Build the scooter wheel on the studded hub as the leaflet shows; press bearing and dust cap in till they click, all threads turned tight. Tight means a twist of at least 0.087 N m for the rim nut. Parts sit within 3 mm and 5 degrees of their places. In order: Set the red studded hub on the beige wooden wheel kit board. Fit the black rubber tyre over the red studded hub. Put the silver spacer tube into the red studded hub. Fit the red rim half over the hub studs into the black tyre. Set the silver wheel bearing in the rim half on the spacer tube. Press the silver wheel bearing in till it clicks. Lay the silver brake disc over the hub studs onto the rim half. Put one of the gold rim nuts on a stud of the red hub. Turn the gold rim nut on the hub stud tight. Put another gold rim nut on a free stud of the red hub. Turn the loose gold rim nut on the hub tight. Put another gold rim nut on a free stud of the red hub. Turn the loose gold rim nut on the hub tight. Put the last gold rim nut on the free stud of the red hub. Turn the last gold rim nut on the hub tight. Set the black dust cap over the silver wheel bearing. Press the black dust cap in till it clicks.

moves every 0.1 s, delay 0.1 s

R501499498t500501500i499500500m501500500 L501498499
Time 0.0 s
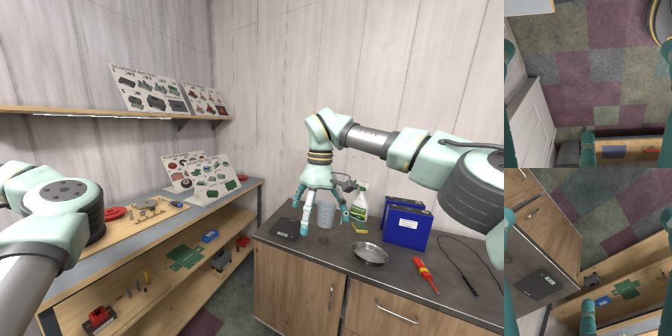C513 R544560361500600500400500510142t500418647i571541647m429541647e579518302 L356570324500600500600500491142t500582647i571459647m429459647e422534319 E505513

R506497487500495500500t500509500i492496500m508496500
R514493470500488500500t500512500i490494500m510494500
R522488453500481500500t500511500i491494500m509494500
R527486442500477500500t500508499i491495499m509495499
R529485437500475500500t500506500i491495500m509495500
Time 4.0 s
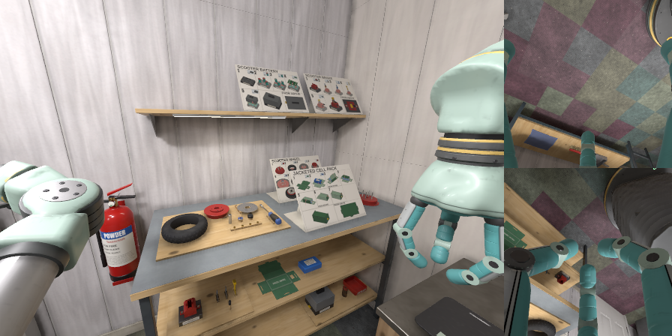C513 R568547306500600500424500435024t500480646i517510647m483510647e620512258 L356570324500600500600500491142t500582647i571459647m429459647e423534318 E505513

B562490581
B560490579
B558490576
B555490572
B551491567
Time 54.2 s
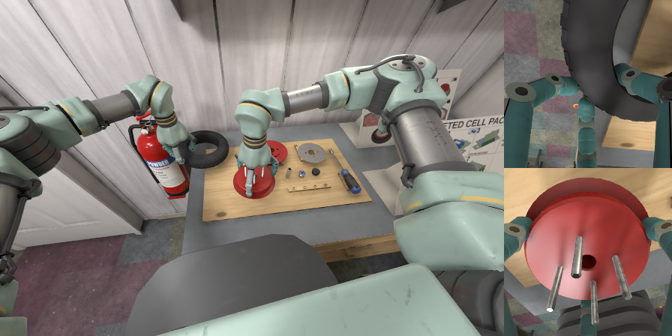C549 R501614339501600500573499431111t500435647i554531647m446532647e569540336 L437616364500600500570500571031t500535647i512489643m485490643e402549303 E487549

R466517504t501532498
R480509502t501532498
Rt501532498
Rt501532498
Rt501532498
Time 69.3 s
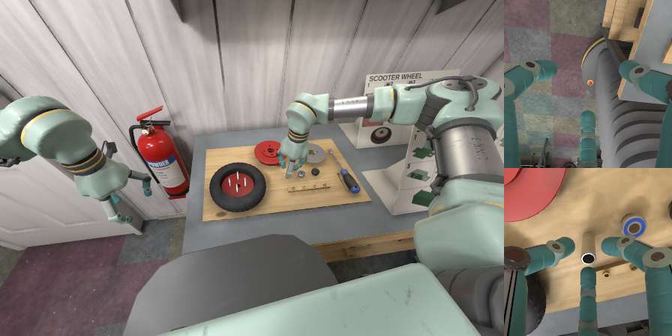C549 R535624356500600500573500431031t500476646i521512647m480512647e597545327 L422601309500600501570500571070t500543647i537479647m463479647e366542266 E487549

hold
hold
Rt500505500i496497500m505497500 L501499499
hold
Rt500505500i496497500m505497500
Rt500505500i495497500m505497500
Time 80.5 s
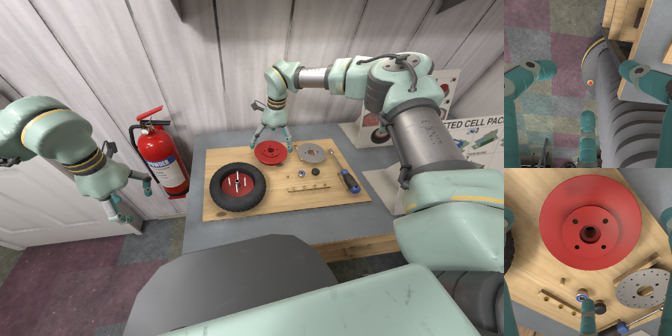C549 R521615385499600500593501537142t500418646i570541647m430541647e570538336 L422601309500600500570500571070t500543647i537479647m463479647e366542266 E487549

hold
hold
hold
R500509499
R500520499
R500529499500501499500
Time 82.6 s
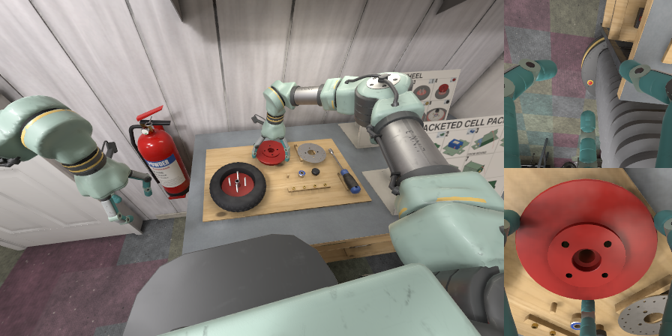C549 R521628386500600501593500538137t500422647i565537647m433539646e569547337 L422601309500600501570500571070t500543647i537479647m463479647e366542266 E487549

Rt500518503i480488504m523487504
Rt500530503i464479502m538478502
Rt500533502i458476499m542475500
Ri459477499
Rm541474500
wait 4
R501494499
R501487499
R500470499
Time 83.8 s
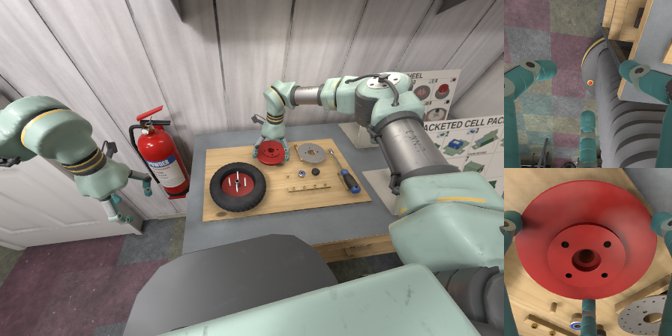C549 R521628386500600501593500538131t500425647i562536648m436538647e569547337 L422601309500600500570500571070t500543647i537479647m463479647e366542266 E487549

R500452499
R498440496500501500500
R495437491500502500500
R485448478500503500500
R475462465499504500500
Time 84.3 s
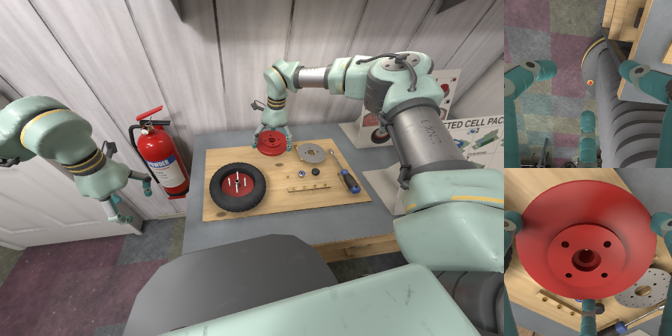C549 R520612385500600501593500537131t500426648i562536648m436538647e570538336 L422601309500600500570500571070t500543647i537479647m463479647e366542266 E487549

R465478451499504500500i459478499m541473500
R459488442499504500500
R455494437500504500500
R454495435500504500500
R453496434500504500500
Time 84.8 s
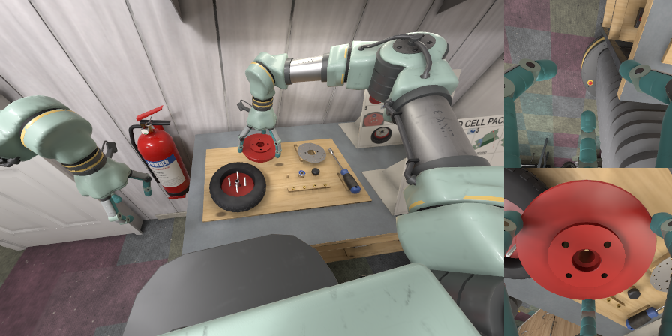C549 R507605367500600500595500532131t500426647i562537648m436538647e569531335 L422601309500600500570500571070t500543647i537479647m463479647e366542266 E487549

R454498435499504500500
R458504441499504500500
R466510450499504500500
R478509466
R489505480
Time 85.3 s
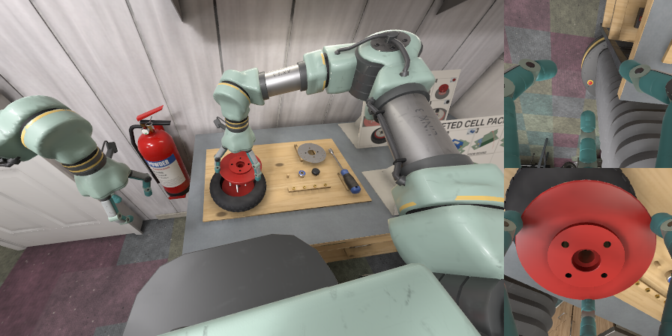C549 R491607345501600500596499527131t500425647i562536648m435538647e559530336 L422601309500600501570500571070t500543647i537479647m463479647e366542266 E487549

R496501491
hold
Ri461477499
R501497499
hold
R502498500501500501500
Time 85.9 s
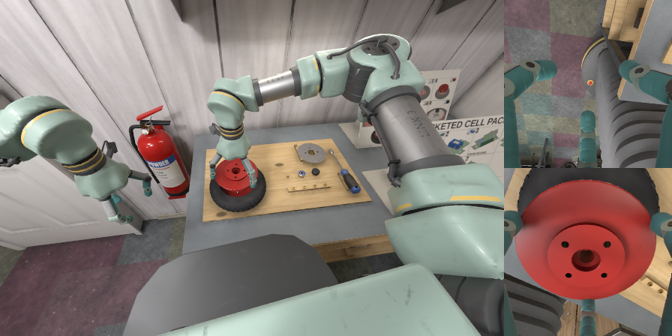C549 R488609342501600499597500526131t500425647i562536648m436538647e556532337 L422601309500600500570500571070t500543647i537479647m463479647e366542266 E487549

R502499500502499501500
R502502500
R502505500
R502507500
R501506500
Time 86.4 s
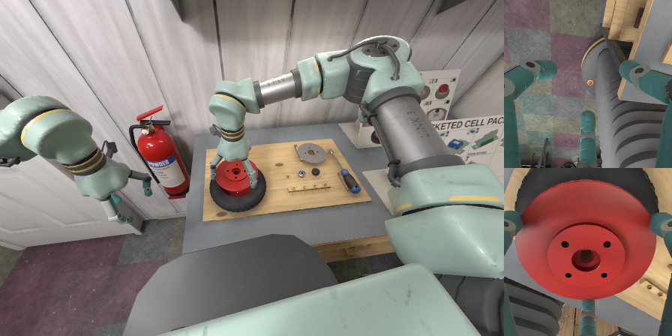C549 R489610342500600501596500527131t500425647i562536648m435538647e557532337 L422601309500600500570500571070t500543647i537479647m463479647e366542266 E487549

R501504499
R501501499
hold
hold
hold
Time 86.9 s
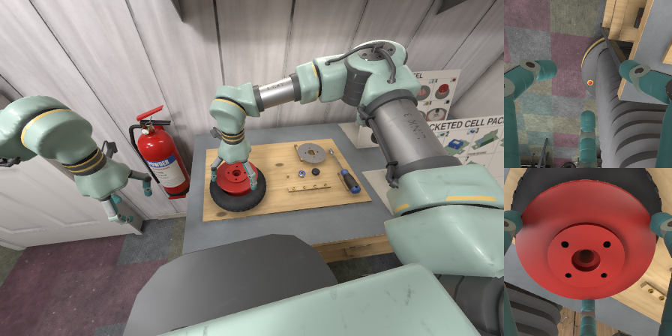C549 R489612342500600501596500527131t500425647i562536648m435538647e557534337 L422601309500600500570500571070t500543647i537479647m463479647e366542266 E487549

R501503499
R501509499
R501515499
R501517499
R501514499
R501511499
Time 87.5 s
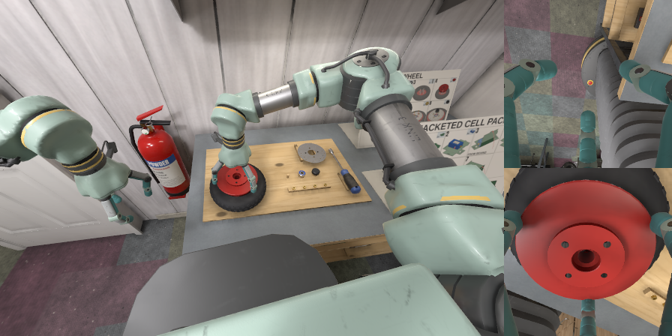C549 R488617342500600501596500527131t500425647i562536648m435538647e556537338 L422601309500600500570500571070t500543647i537479647m463479647e366542266 E487549

R501507499
R501502499
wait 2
R502500499t500516503i480489503m521486504
Rt500501500i499500500m500500501
Rt500499500i501501500m499501500
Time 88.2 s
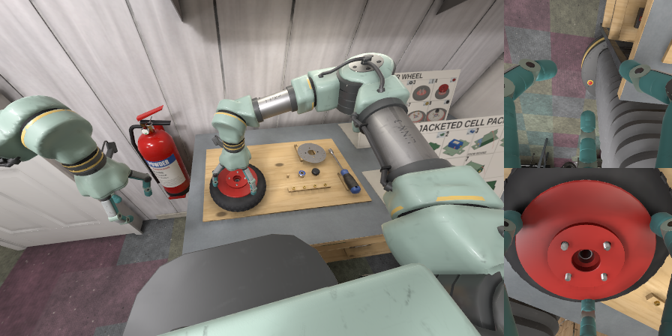C549 R489620343500600501596500527132t500425647i562536648m435538647e556539338 L422601309500600501570500571070t500543647i537479647m463479647e366542266 E487549

Rt500497500i503501500m498501500
Rt500496500i503501500m498501500
R501500499t500494500i505503500m496502500
Rt500494499i505503500m496502500
Rm496502500
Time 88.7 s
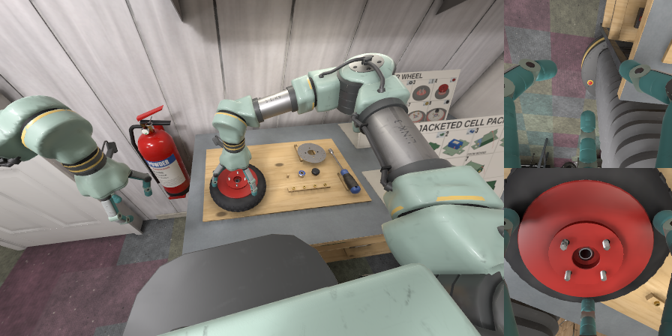C549 R489620343500600501596500527141t500420647i566539647m432540647e556539338 L422601309500600501570500571070t500543647i537479647m463479647e366542266 E487549

Ri502501499m497502499
hold
Rt500501500
Ri501500500
Rt500502500m498501499
hold
R501495499
R502486499m499500499
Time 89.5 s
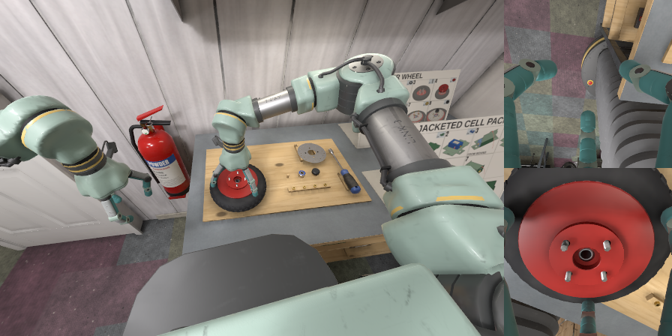C549 R489620343500600501596500527142t500418646i571541647m428542647e556539338 L422601309500600501570500571070t500543647i537479647m463479647e366542266 E487549

R501478499
R501472499499500501500m501499500
R501474499
hold
R501490499500500500500
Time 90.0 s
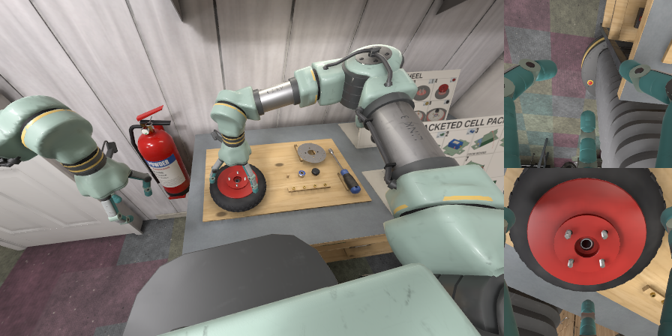C549 R489613342499600500596501527142t500418646i571541647m428541646e557534337 L422601309500600501570500571070t500543647i537479647m463479647e366542266 E487549

hold
hold
hold
R518496506500501500500t500505501i496498500m505497501
R535493513500502500500t500513501i490494500m512493501
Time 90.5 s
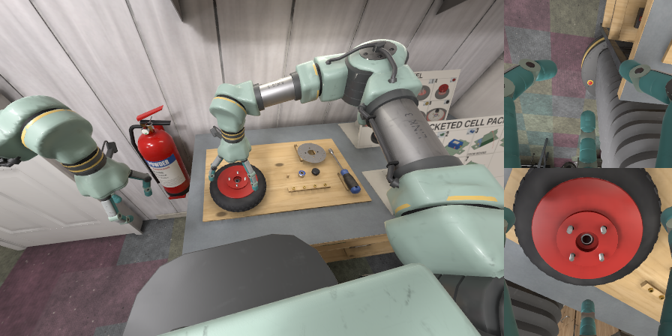C549 R488611342500600500596500527142t500418646i571541647m428541646e557534337 L422601309500600500570500571070t500543647i537479647m463479647e366542266 E487549

R554493521500504500500t500512500m511494500
R564495524500504500500t500509499i491495499m509495499
R569497524500504500500t500505499i491495499m509495499
R570498523500504500500t500505500i491495500m510494500
R571499520500504500500t500505500i490494500m511494500
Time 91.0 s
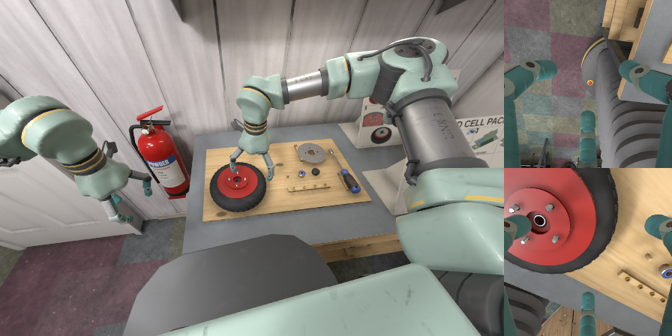C549 R505610349499600500597500523116t500433647i557533647m443533646e572533335 L422601309500600501570500571070t500543647i537479647m463479647e366542266 E487549

R572498517500504500500t500507500i489494500m511494500
R573499513500504499500t500508500i490494500m511494500
R573499510500504499500t500508500i490494500m511494498
R570502508500504499500t500508500i490494495m510494493
R562507507500504500500t500508500i490494492m510494490
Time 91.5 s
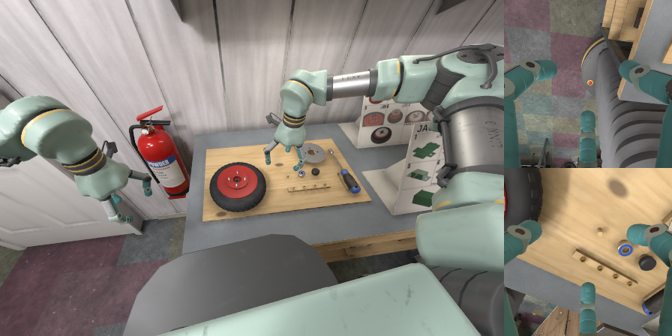C549 R532610356500600500598500518085t500444647i542525647m460523646e594533327 L422601309500600501570500571070t500543647i537479647m463479647e366542266 E487549

R546520504500504500500t500509500i489493487m511494489
R529531502500504500500t500511495i490494490m509495492
R515529500t500512492i496498494m503498496
R506519500500502499500t500512489i497498498m502498499
Rt500513491i498499500m501499500
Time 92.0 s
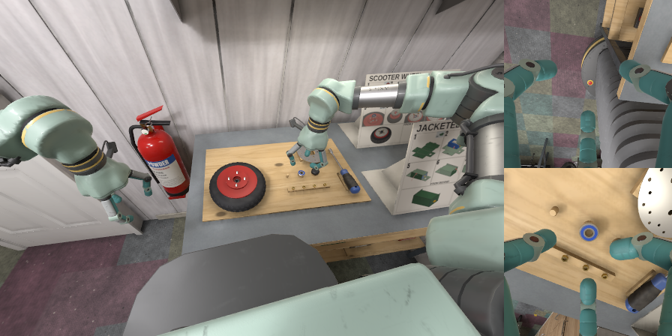C549 R549617358500600500599500513051t500459642i527515633m475515633e605538321 L422601309500600501570500571070t500543647i537479647m463479647e366542266 E487549

Rt500510497i493496497m506496497
R500499498t500496503i498499500m501500500
Rt500497500
Rt500500496m498501501
R500500499t500504495
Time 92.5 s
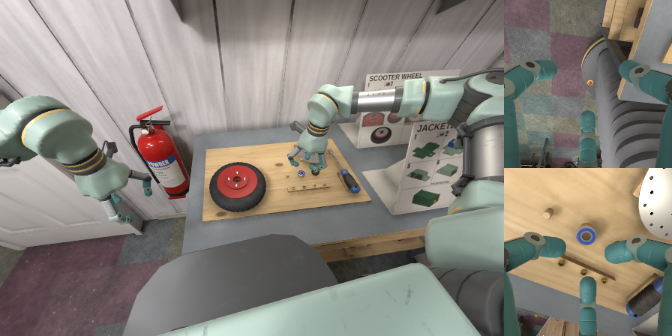C549 R549619358500600500599500512042t500467637i523513632m477514632e606539321 L422601309500600501570500571070t500543647i537479647m463479647e366542266 E487549

R500509498t500502498m500499500
R500520497t500505498i492495495m509495495e495509505
R501529497t500502500i501501500m500501500
R501532497m498501501
R501529497
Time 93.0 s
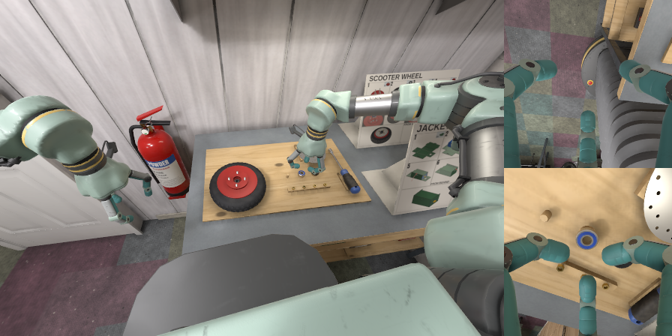C549 R549624358500600500599500512032t500473632i520511630m480511630e605541322 L422601309500600501570500571070t500543647i537479647m463479647e366542266 E487549

R501523497i502501501m498501501
hold
R500506499
hold
hold
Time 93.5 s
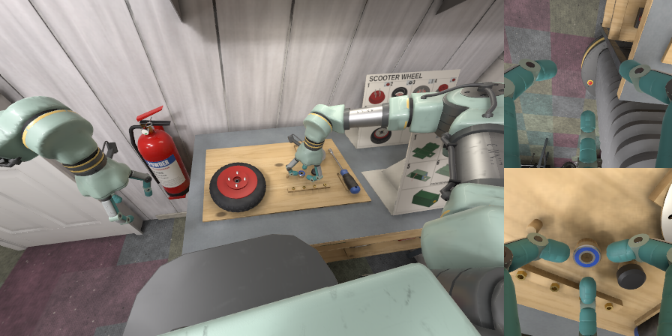C549 R550633357500600500599500512039t500472632i524514632m476514633e604545323 L422602309500600500570500571070t500543647i537479647m463479647e366543266 E487549

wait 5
R499499499
hold
hold
hold
hold
Rt500506500i496498500m504498500
hold
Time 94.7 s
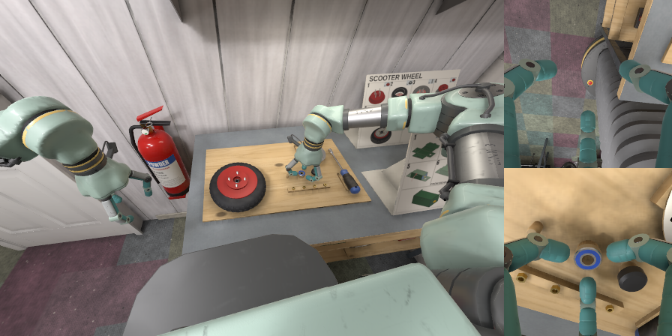C549 R549633358500600500599500512039t500472632i524514632m476514633e604546323 L422602309500600500570500571070t500543647i537479647m463479647e366543266 E487549

Ri496498500m504498500
Rt500503500i496498500m504497500
Rt500502500i496498500m504497500
Rt500502500i496497500m504497500
Rt500503500i496497500m505498500
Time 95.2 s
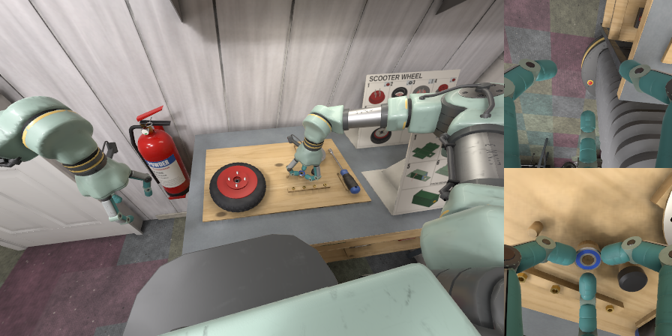C549 R549633358500600500599500512026t500479633i519511633m482510633e604546323 L422602309500600500570500571070t500543647i537479647m463479647e366543266 E487549

Rt500499500i500499500m505498500
Rm505498500
Rt500501499i499499499m501500499
Rt500504499i495498498m502498498
hold
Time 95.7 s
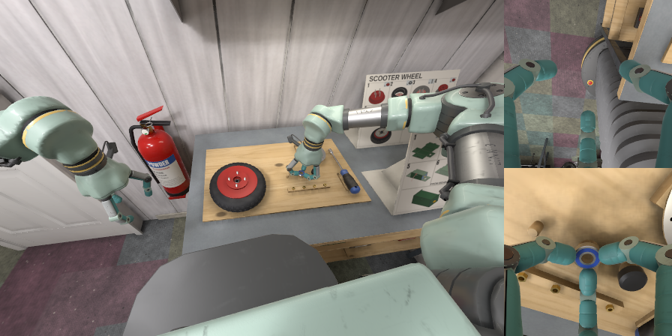C549 R549633358500600500599500512022t500479633i518510633m487508633e604546323 L422602309500600501570500571070t500543647i537479647m463479647e366543266 E487549

Rm503498498
Rt500503498i495496497
Ri496496497
hold
hold
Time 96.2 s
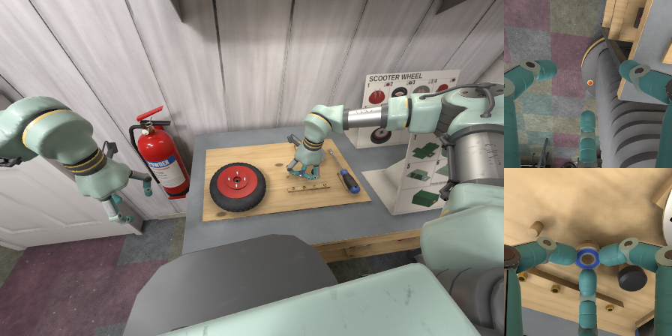C549 R549633358500600500599500512022t500479633i517510633m486508633e604546323 L422602309500600500570500571070t500543647i537479647m463479647e366543266 E487549

Rm504499498
hold
hold
R500494499
R500487499
R500471499
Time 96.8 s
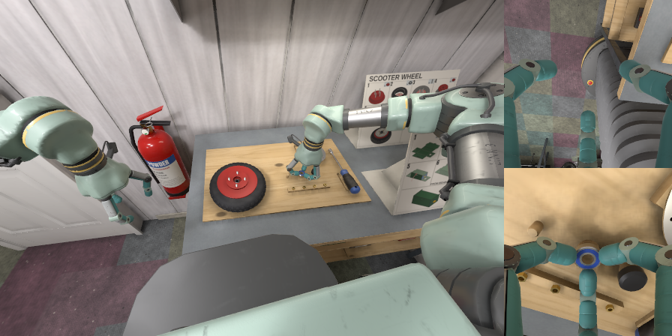C549 R549633358500600500599500512022t500479633i517510633m486508633e604545323 L422602309500600500570500571070t500543647i537479647m463479647e366543266 E487549

R500456499
R499446499
R495443498
R482451496
R470462495500503500500
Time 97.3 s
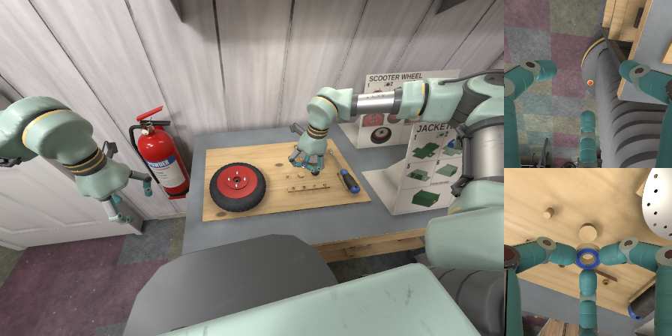C549 R549619358500600500599500512022t500479633i518510633m486508633e606538321 L422602309500600500570500571070t500543647i537479647m463479647e366543266 E487549

R471476496500522500500
R480487497500545500500
R491494498500564500500e495503504
R494498498500571500500e496506504
R478499496500562500500i495496497e484505511
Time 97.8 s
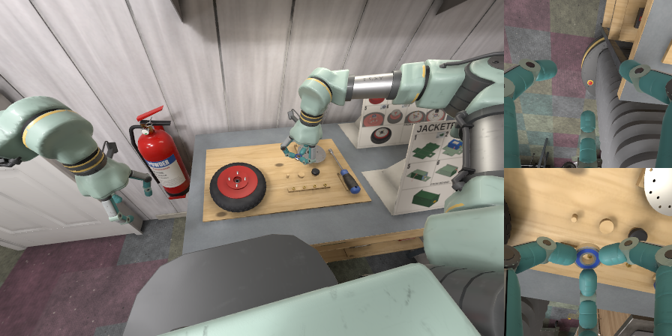C549 R541609357500600500595500470022t500479633i518510633m486508633e601534323 L422602309500600500570500571070t500543647i537479647m463479647e366543266 E487549

R457499493500547500500t500504498m504499498e466504520
R437498490500535500500i494495496
R428499487500527500500
R425498483500525500500
R426499479500524501500t500503498i496496497m503499498
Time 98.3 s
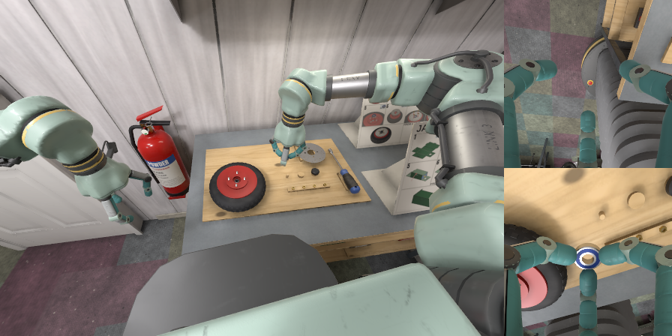C549 R526609355500600500566500425022t500479633i518510633m487508633e590535329 L422601309500600500570500571070t500543647i537479647m463479647e366542266 E487549

R428498475500524501500
R430499472500523501500
R433501472500523501500
R438504473500522500500
R455504480500517500500
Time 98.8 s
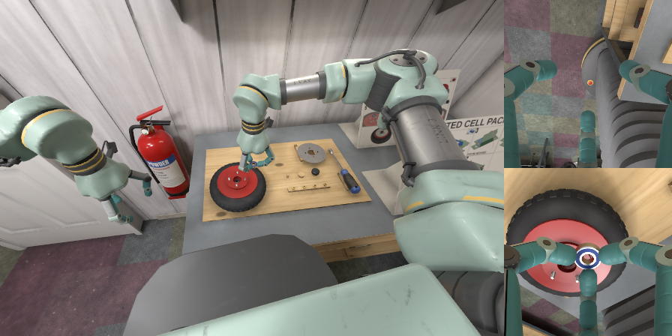C549 R499609347500600500541500409022t500479633i518510633m487508632e568537337 L422601309500600501570500571070t500543647i537479647m463479647e366542266 E487549

hold
hold
R499499497
hold
hold
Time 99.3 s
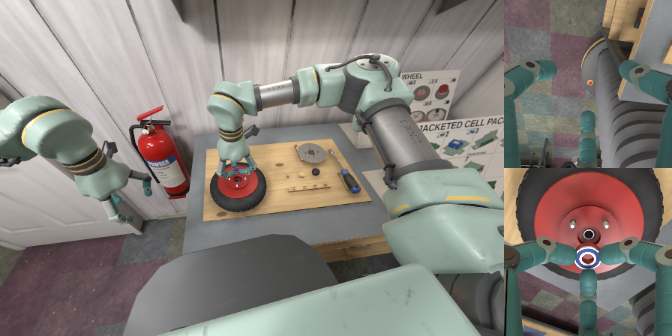C549 R488610342500600500527500404022t500479633i518510633m487508632e557539338 L422601309500600501570500571070t500543647i537479647m463479647e366542266 E487549

R501503499501500500500
R502507499502500499500
R502515499
R502520499
R502521499501500499500
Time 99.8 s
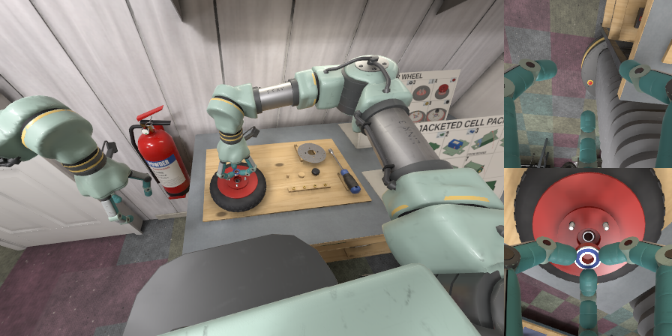C549 R488612342501600501527501404022t500479633i518510633m487508632e557540338 L422602309500600501570500571070t500543647i537479647m463479647e366542266 E487549

R502519499
R502516499
R501512499
R501508499
Ri495496497m502500499
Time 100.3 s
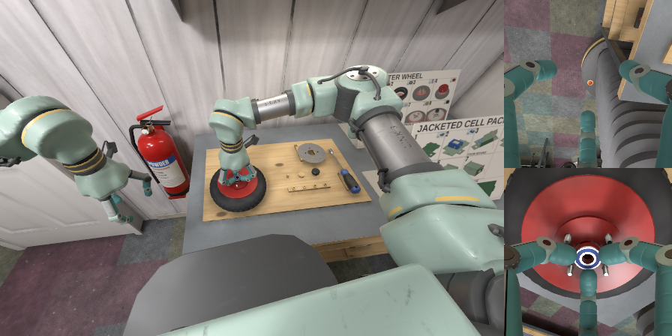C549 R488619342502600502527501404022t500479633i518510633m487508632e556545339 L422602309500600500570500571070t500543647i537479647m463479647e366542266 E487549

hold
hold
hold
hold
Rt500502499i498498498m501500499
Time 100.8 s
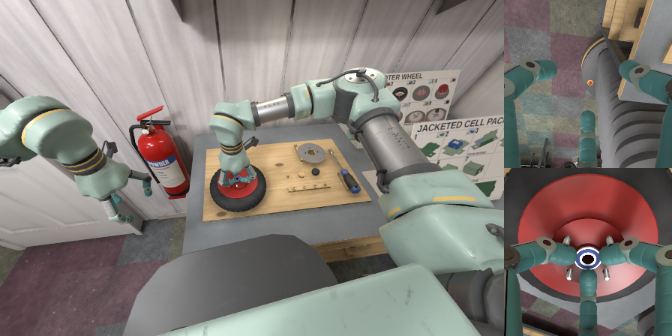C549 R488621342502600502527501404022t500479633i518510633m486508632e556545339 L422602309500600501570500571070t500543647i537479647m463479647e366542266 E487549

Rt500500501i500499500m501500500
Rt500498500i502501500m499501500
Rt500497500i503501500m497501500
Rt500495500i504502500m496502500
Rt500496500i504502500
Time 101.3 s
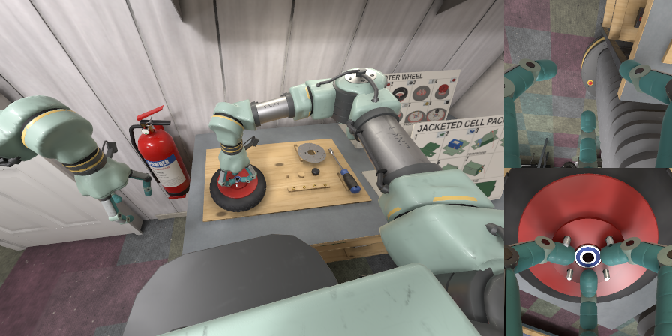C549 R488621342502600502527501404025t500477633i519511633m485509632e556545339 L422602309500600501570500571070t500543647i537479647m463479647e366542266 E487549

Rt500497500
Ri503501500
hold
Rt500499500
R502497500499500501500
R502493500499500502500
R502491500498500502500i501499501
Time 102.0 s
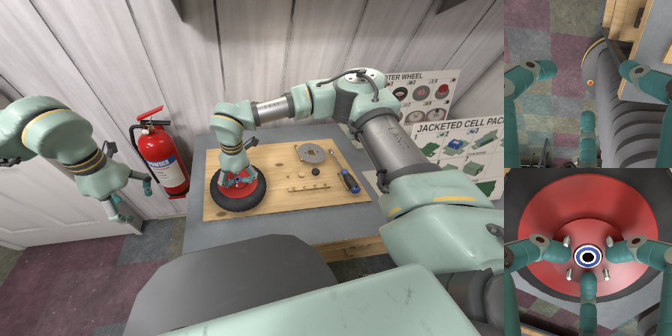C549 R488621342502600502527501404033t500474632i523514633m483511633e556546339 L422602309500600501570500571070t500543647i537479647m463479647e366542266 E487549

R502492499499500502500i500499501
hold
R501498499t500502500i499499500m499501500
Ri498499499m497502500
Rt500502500
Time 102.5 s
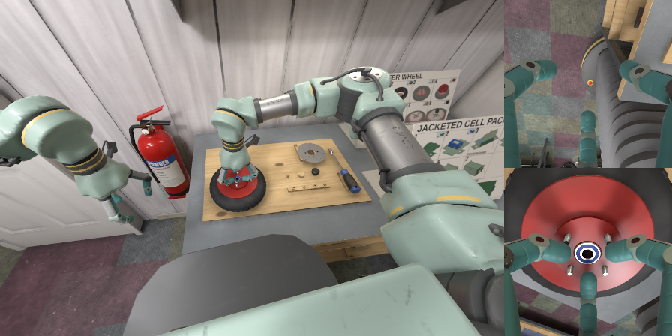C549 R488619342500600500527500404033t500474633i523513634m482511633e557545339 L422601309500600501570500571070t500543647i537479647m463479647e366542266 E487549

Rm498501500
Rm499500500
hold
R502499499
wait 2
R502499499t500508500i492496500m507496500
Rt500502499i496498498m503498498
Rt500510494i487492491m513492491
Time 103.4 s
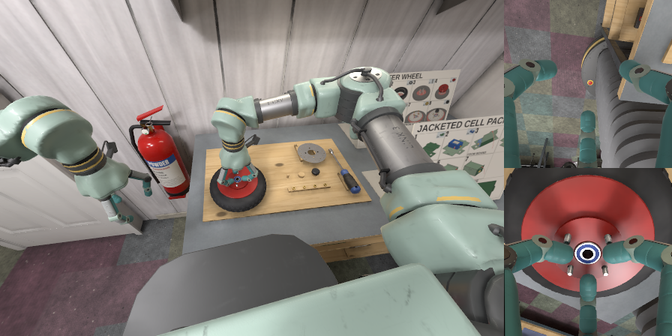C549 R488619342500600500527500404029t500477633i520511633m481511633e557545339 L422601309500600501570500571070t500543647i537479647m463479647e366542266 E487549

Rt500503500i496497500m504497500
Rt500502502m502499503
Rt500500503i500500504m500500504
Rt500503501
R501499499t500505497i493496496m507496496
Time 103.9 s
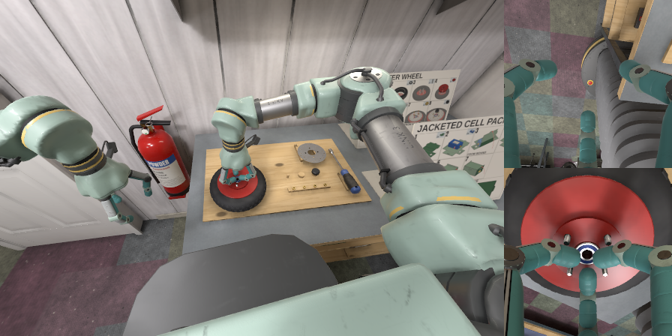C549 R488619342500600500527500404013t500484632i512507632m488507632e558545339 L422601309500600501570500571070t500543647i537479647m463479647e366542266 E487549

R501502499t500513492i483491487m517491487
R501505499t500502499i497499498m503498498
R501508499t500497503i505504504m495503504
R501509499
R501509499500500500500t500498502
